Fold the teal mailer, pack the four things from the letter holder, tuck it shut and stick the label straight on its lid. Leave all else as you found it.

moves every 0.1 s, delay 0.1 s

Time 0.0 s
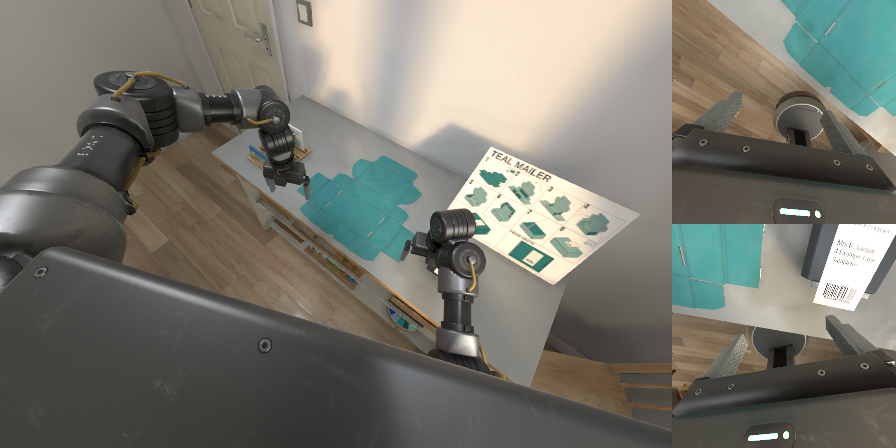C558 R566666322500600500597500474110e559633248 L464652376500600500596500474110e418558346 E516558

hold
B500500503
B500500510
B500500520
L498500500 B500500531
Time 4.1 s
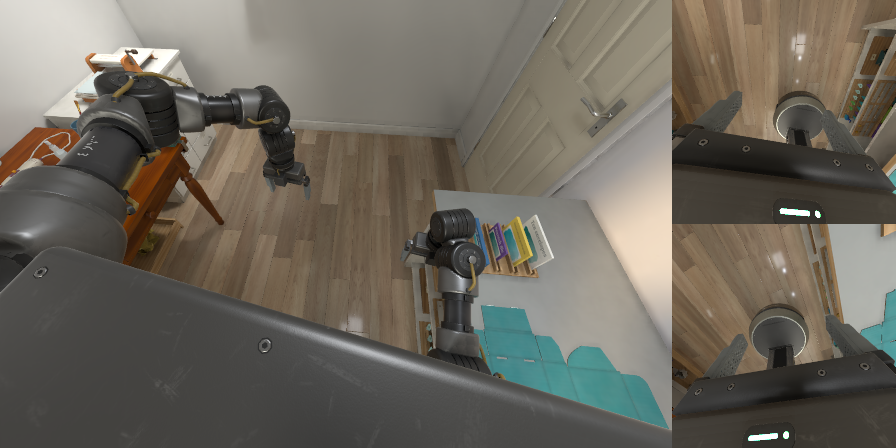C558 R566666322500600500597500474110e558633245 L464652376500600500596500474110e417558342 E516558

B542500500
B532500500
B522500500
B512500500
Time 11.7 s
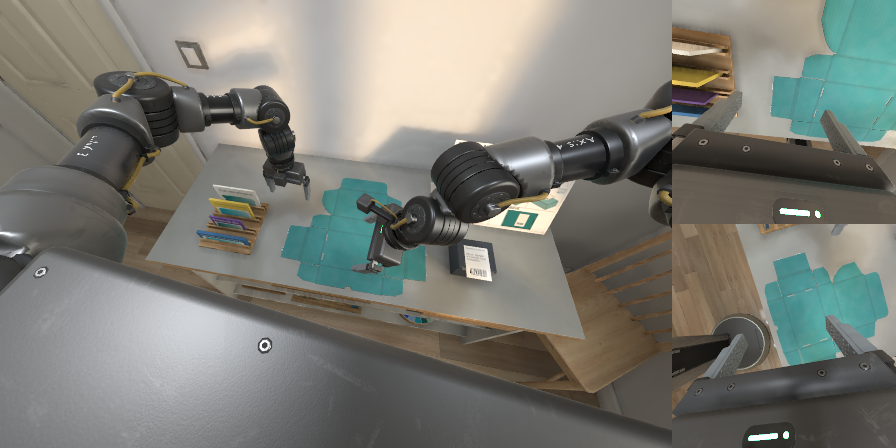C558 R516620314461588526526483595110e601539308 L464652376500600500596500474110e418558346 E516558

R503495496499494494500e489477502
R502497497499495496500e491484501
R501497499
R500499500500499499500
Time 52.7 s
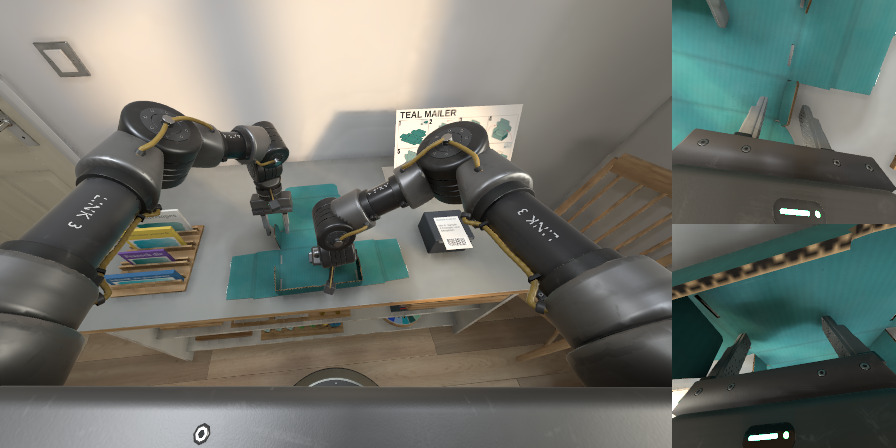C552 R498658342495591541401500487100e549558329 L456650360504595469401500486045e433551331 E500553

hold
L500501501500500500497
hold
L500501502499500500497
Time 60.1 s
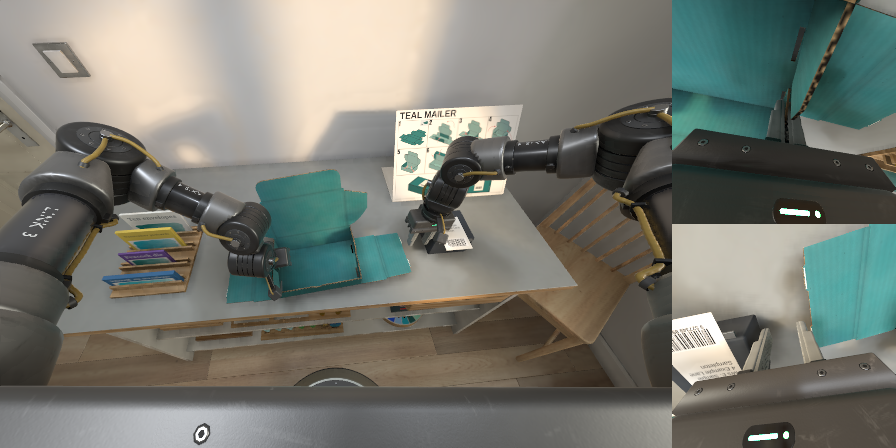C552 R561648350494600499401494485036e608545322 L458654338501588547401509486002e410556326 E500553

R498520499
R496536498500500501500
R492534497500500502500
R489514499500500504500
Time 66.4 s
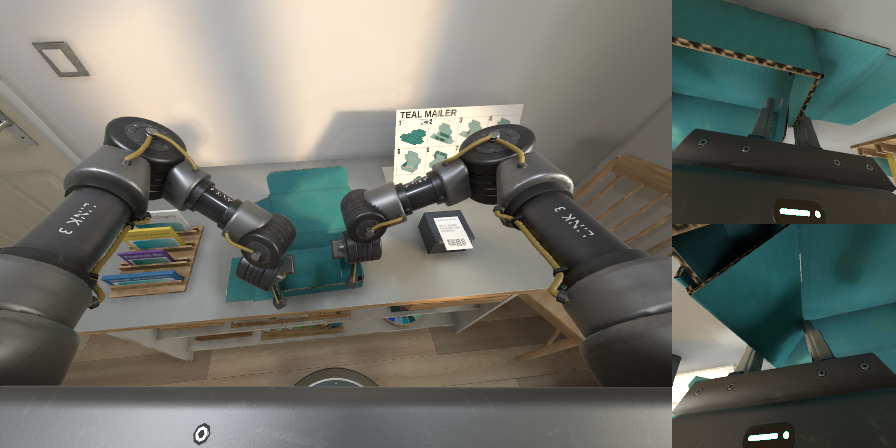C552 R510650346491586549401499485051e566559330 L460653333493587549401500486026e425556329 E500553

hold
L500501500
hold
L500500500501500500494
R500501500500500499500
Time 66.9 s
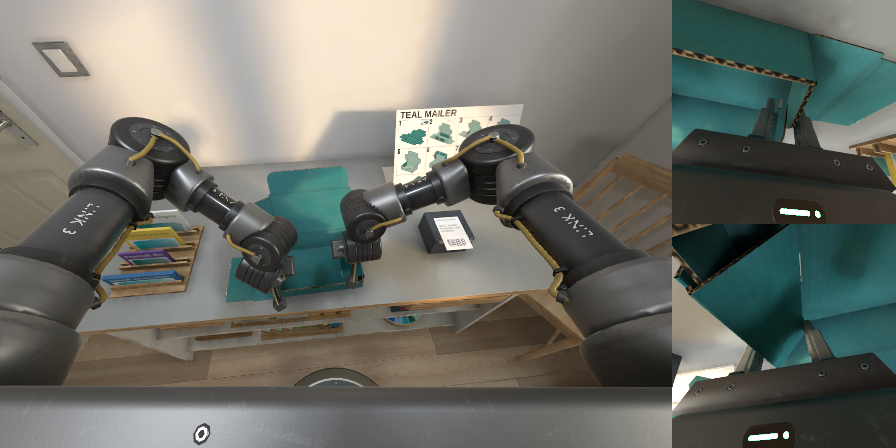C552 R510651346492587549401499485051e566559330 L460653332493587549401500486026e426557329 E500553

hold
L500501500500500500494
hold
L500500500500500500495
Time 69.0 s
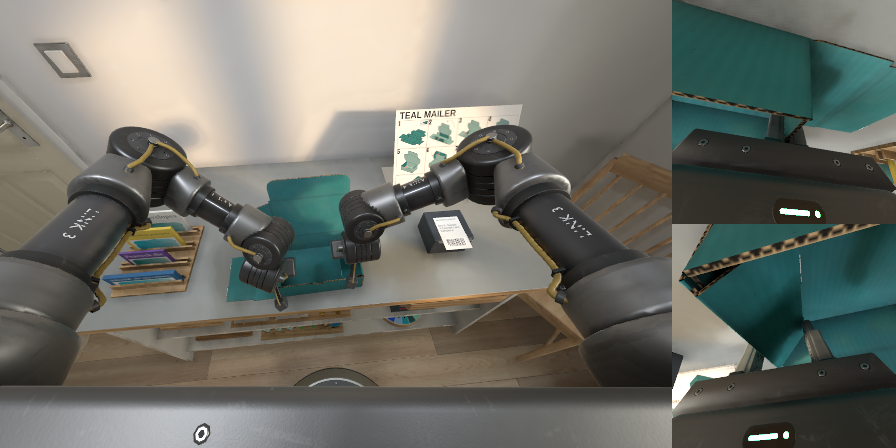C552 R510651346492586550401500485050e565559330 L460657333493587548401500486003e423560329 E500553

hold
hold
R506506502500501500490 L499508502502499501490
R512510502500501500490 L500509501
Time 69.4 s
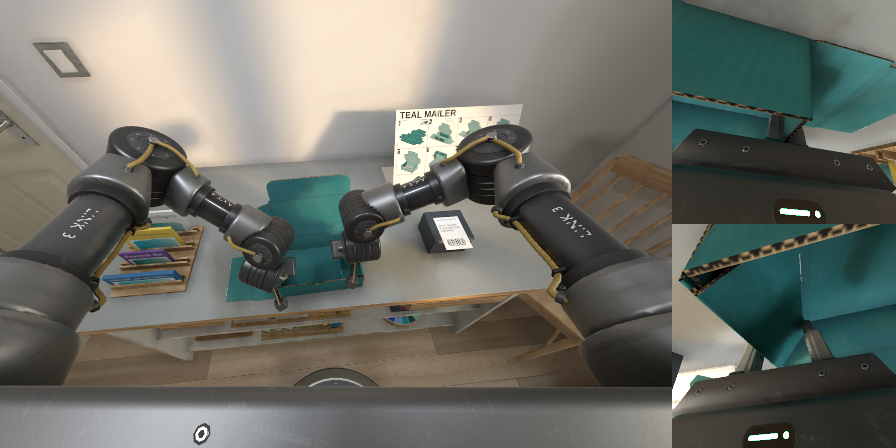C552 R510651346493587550401500485050e565559330 L460657333493588548401500486003e423560329 E500553

R515511502500501500460 L500510501
R512506502500500500490
R508503502500500500460
R504502502
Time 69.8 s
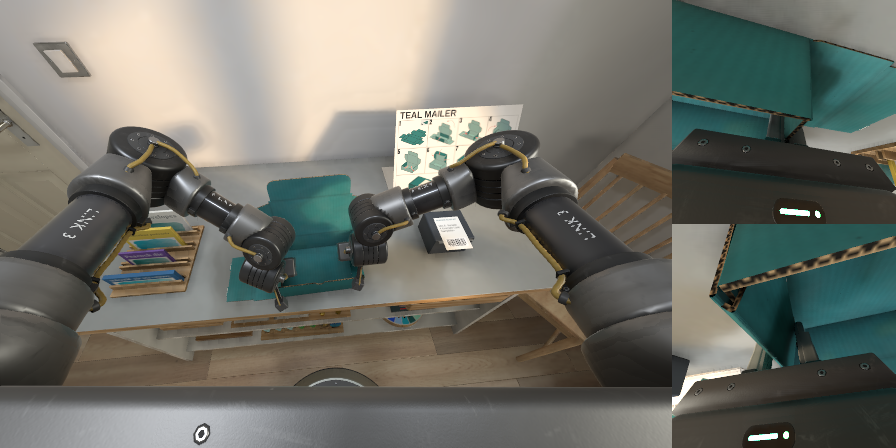C552 R515654346493586550401500486030e570561330 L460657333494588548401500486003e423560329 E500553

R501505501
R500507501
R501507501
hold
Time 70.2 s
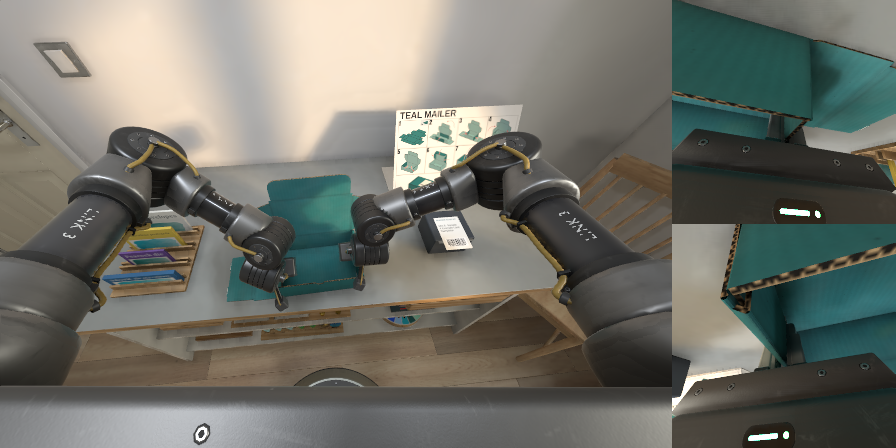C552 R515654347493586550401500486009e571562330 L460657333494588548401500486003e423560329 E500553

R501506501
hold
hold
hold
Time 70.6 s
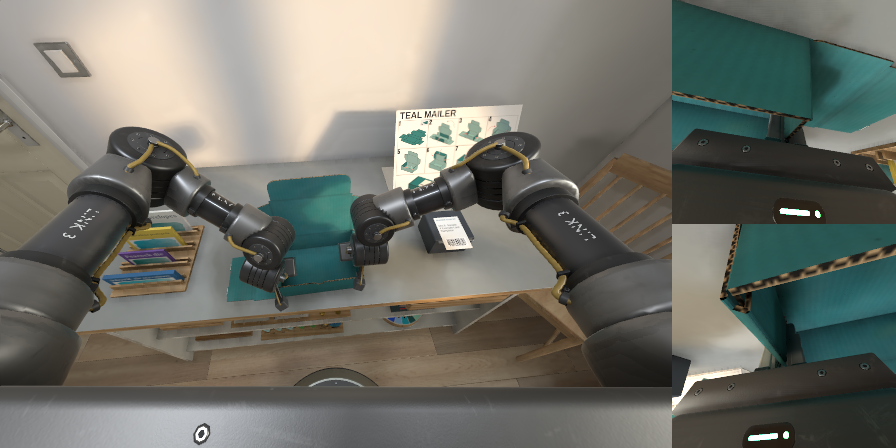C552 R515654347493586550401501486008e571562330 L460657333493588548401500486003e423560329 E500553

hold
R501506501500500500508
R501507501
R501511501
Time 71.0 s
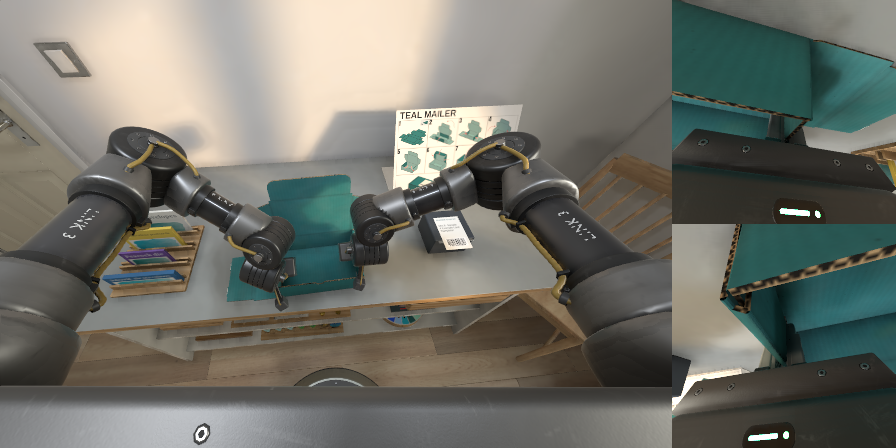C552 R515654347493586550401501486008e571562330 L460657333493588548401500486003e423560329 E500553

R501516501
R501520501
R501522501500500500508
R501521502
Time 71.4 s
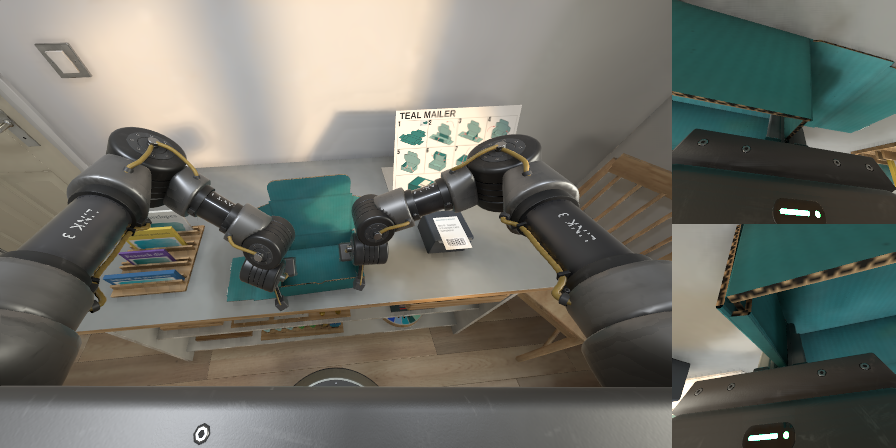C552 R515656347494588548401500486010e571563330 L460657334493588548401500486003e423560329 E500553

R501519503
hold
hold
hold
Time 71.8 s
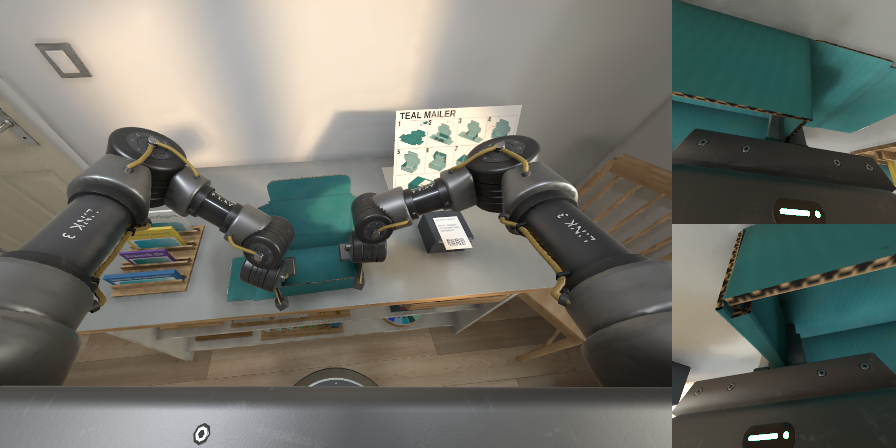C552 R515657347494589545401501486010e571563330 L460657334493588548401500486003e423560329 E500553

hold
R500517504506500501490 L500509501502500501540
L500509501502500501540
L500509501502500501540
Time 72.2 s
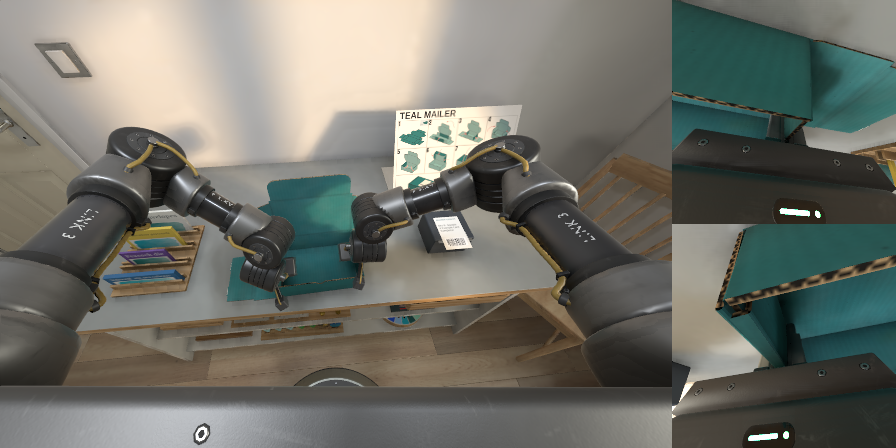C552 R515657347494589545401501486009e571563330 L460657334493588548401500486003e423560329 E500553

L499509503502499501540
L499508504502499501528
L499508504503499501500
L499507504
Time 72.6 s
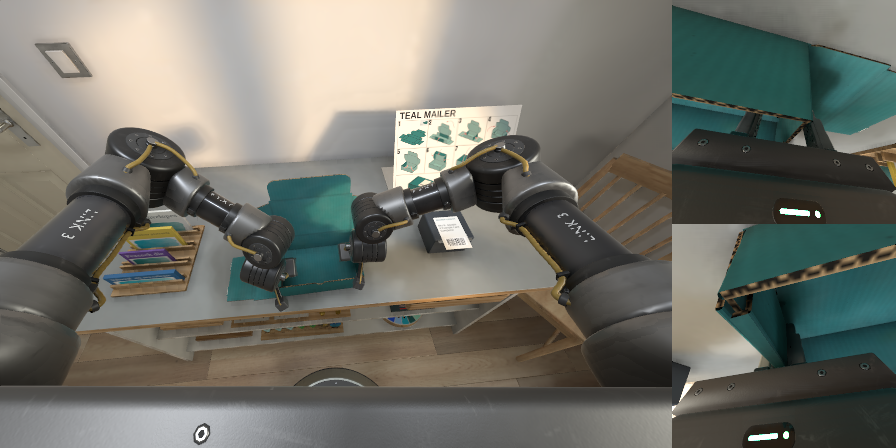C552 R515657347494589545401501486009e571563330 L461658333494588546401500486051e423560329 E500553

R500511504504500501500 L500493500e520490505
R500504503502500500500 L501473495e534467509
R499501502501500500500 L501455492e546445508
L500449489501500501500e536442504
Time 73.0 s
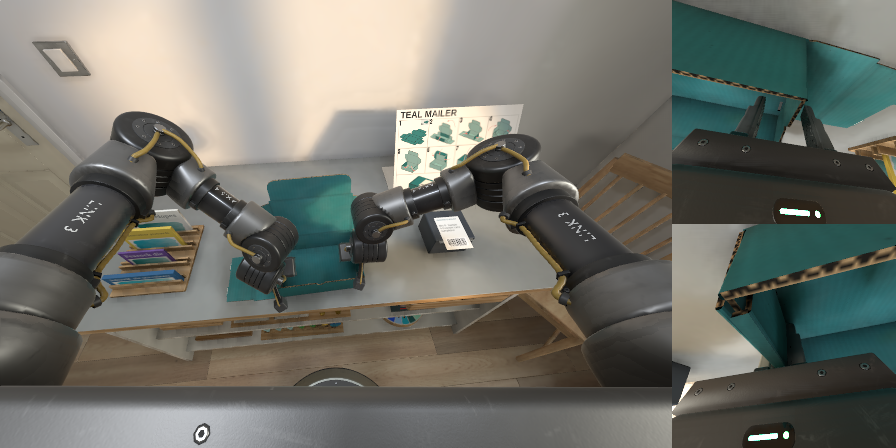C552 R515657345494589544401501486009e571563329 L461651330493588548401500486051e428555329 E500553

R500500501 L487459490497500500500e493455499
L472476493491500499500e443475494
L456491498487500497500e403489484
L449500500484500496500e388497470
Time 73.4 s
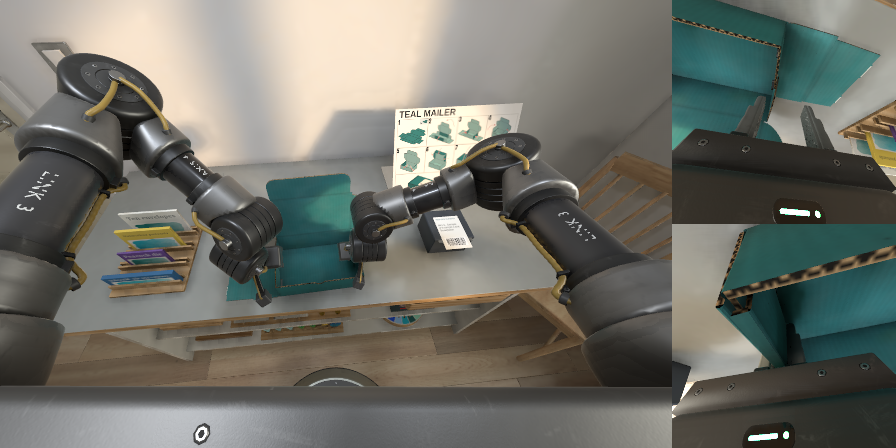C552 R515656346494589545401501486009e570563329 L454636327494591542401500486051e425537330 E500553

R499502500500500501500 L446503501483500495500e393500459
R500501500500500504500 L448504500483501495500e408505453
R501501500500500506500 L451508500484501495500e427514454
R501501500500500507500 L451516499485500496500e446518460
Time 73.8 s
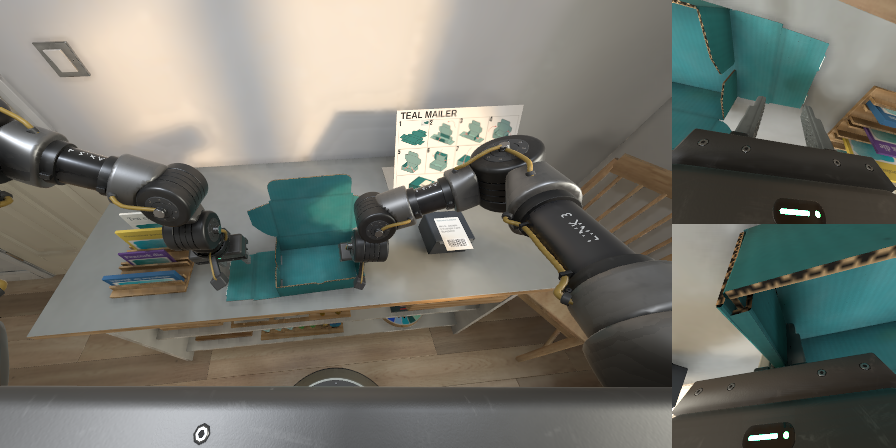C552 R515657346493589544401499485009e573563329 L436638327499597523401502486051e386536315 E500553

R501501500500500505500 L452523500486500497500e462518468
L454526500487501497500e473516475
R500501500501500501500 L467520500491501498500e484510485
L483510500496500499500
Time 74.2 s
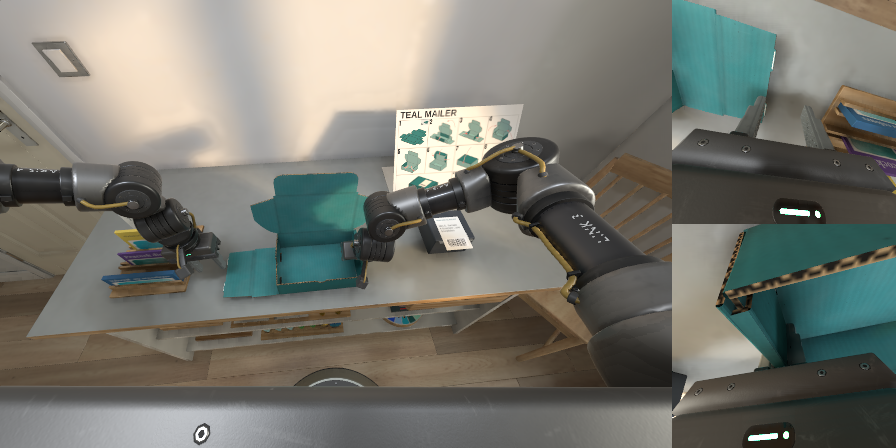C552 R515657346487589543401493486009e578564328 L415646327505600502401505486051e368543301 E500553

hold
hold
L501501500
L501507500
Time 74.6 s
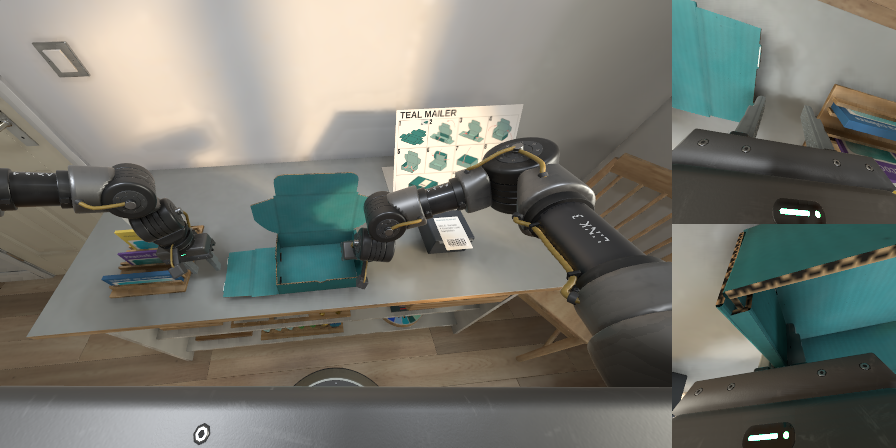C552 R515657346487589543401492486009e578564328 L413648327505600500401505486051e366544299 E500553

L502524501501500499500
L505534501501500498500
L509527502501500498500
L513510502501500495500
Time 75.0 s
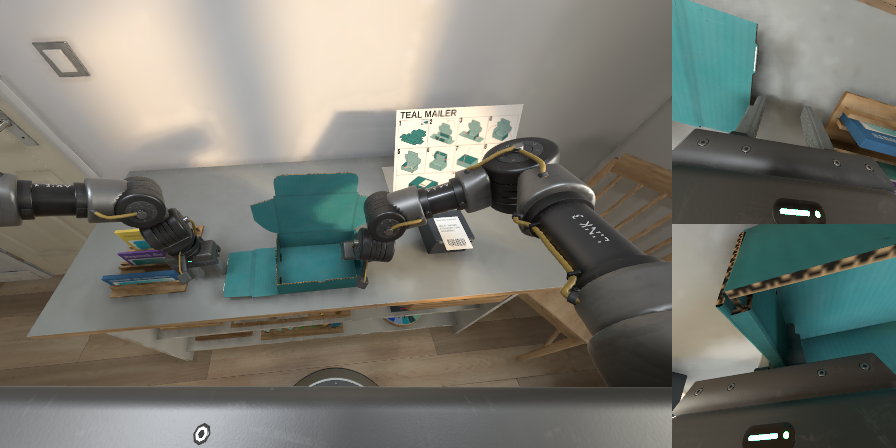C552 R515657346487589543401493486009e578564328 L414657327507600501401507486051e368549300 E500553

R500501500502500499500 L513496502502500489500
R499500501502500497500 L512487501503500483500
R497501500502500496500 L514483502503500479500
R496501500502500496500 L516481502503500478500
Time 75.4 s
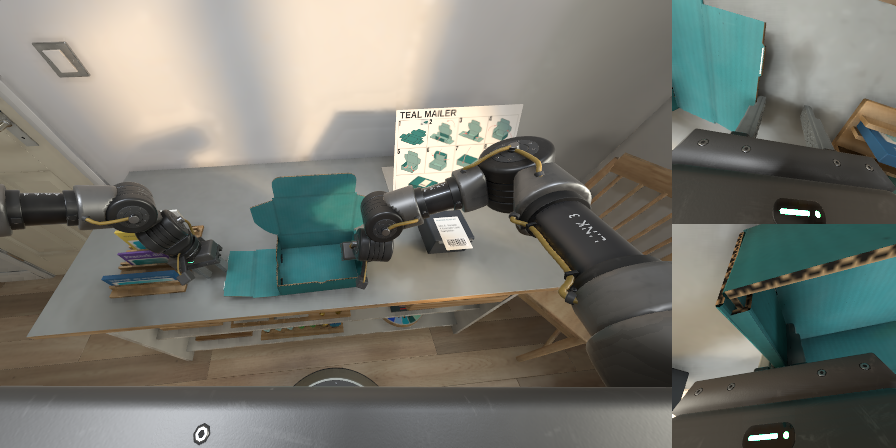C552 R516657346490590544401496486009e576563329 L418655328522597503404523486050e364551297 E500553

R497501500502500497500 L519480503503500478500e482500475
R498501501502500498500 L523478503504500478500e485499478
L527476504504500478500e489503483
L532477505504500479500
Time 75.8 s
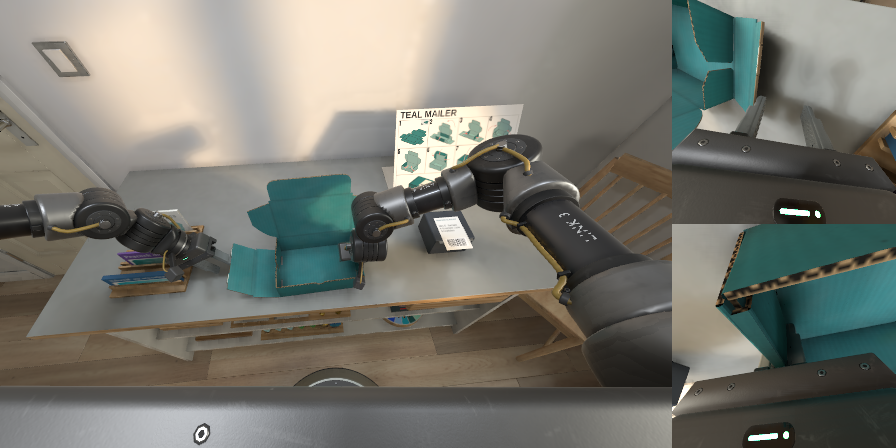C552 R515657346494590544401501486009e571563329 L425648329547588507413547488050e357551287 E500553

R499502501 L538479507506500480500
R499503501 L542482509509500483500
R499504501 L543485511511501487500
L542489512512501493500
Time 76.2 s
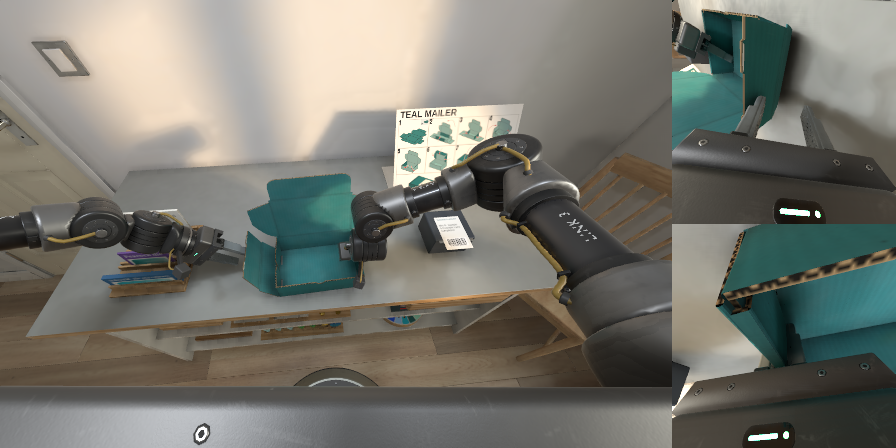C552 R515657346494590544401501486009e571563329 L441638332570570515430571494051e355555283 E500553

L541494513513500499500
L537500512513499505500e517506523
L530506511511498509500e520506525
R499504501 L523511506509497513500e522505526
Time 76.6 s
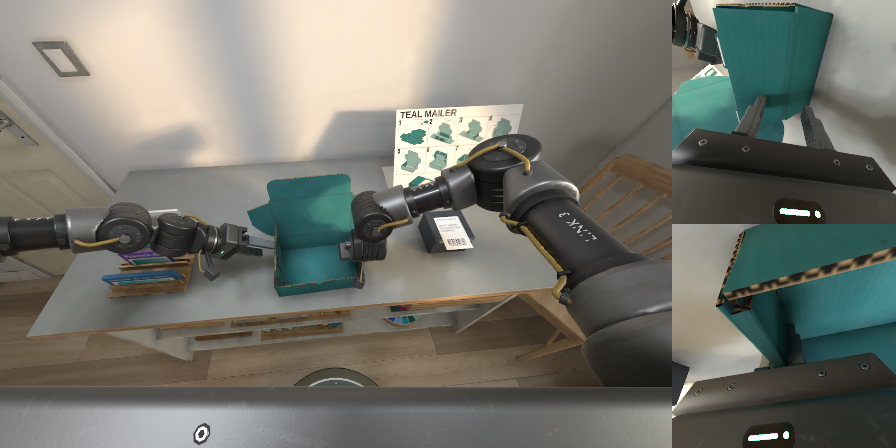C552 R515657346494590544401501485009e571563329 L456637337569567526429570507051e360559289 E500553

L518515499506496514500
L514516494504496515500
L509514495503495516500
L504510499503494517500
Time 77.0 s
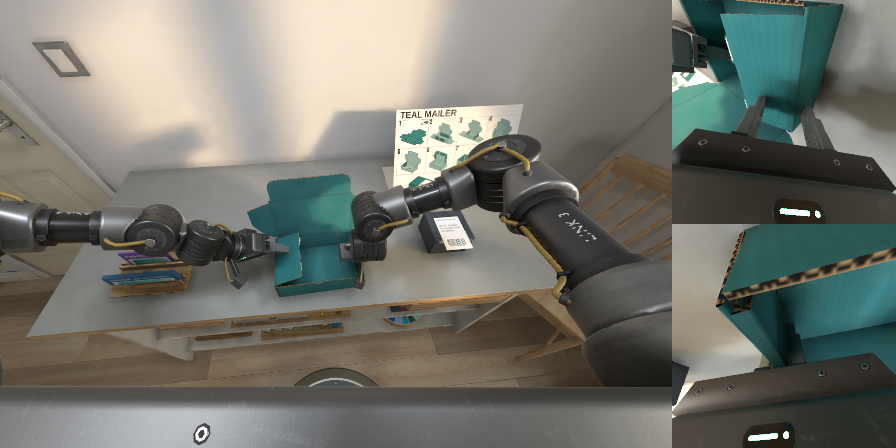C552 R515657346494590544401501485009e571563329 L463642337554576536417555508051e368561299 E500553

L502509501502494517500
L501510503502493518500
L501511503502493518500
L500511504503492519500
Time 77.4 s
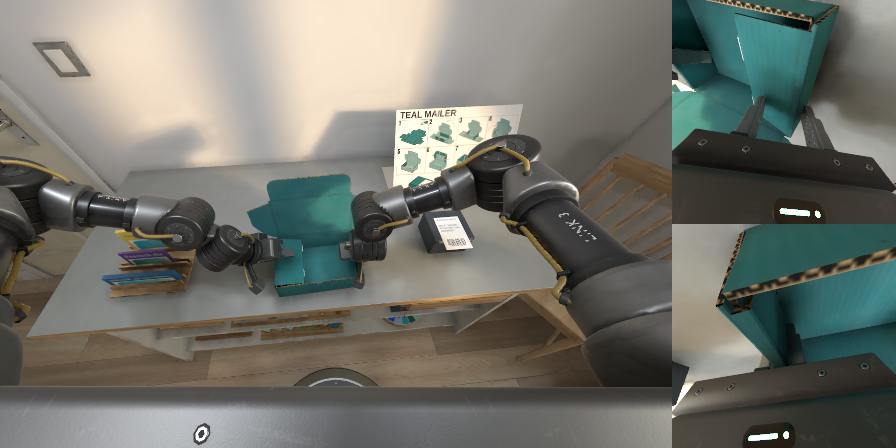C552 R515657346494590544401501485009e571563329 L464645337535584542407538503051e381559311 E500553

L499513504503492519500e575487538
L499514505503491519500
L499514506503490519500
L499513506502491517497
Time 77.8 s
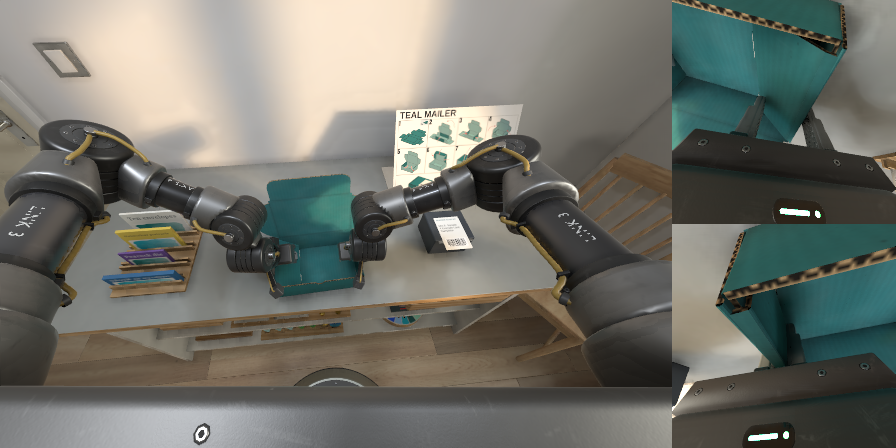C552 R515657346494590543401501485009e571563329 L465649338510587548401515494051e407555325 E500553

L499508505502494511496
hold
hold
hold
